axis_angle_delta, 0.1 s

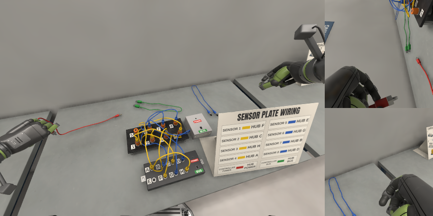R 466 -356 342, 30 36 -88, 77 -64 0, 11, tips 18 29 107, 17 66 108, 7 44 74, -10 40 66, -21 39 59. L 367 443 200, 75 26 -60, -49 83 -26, 2, tips 18 -34 106, 18 -57 107, 7 -45 62, -10 -43 56, -22 -42 51. Base. Head 0 48. Camera 99 0 619, 67 0 -74, 0 -100 0

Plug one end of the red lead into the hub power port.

right position: 0.0 0.0 0.0; rotation: -0.14 -0.98 -0.13 0.1; gripper: 1.1; thumb: 0.0 0.0 0.0; index: 0.0 0.0 0.0; middle: 0.0 0.0 0.0; ring: 0.0 0.0 -0.1; little: 0.0 0.0 0.0
left position: -1.9 2.1 1.0; rotation: 0.97 -0.22 0.05 9.0; gripper: 0.0; thumb: 0.0 -0.6 -0.3; index: 0.1 0.6 -0.3; middle: 0.0 0.0 0.0; ring: 0.0 0.0 0.0; little: 0.0 0.0 0.1
base: 0.0 0.0 0.0
head: -0.1 -0.1
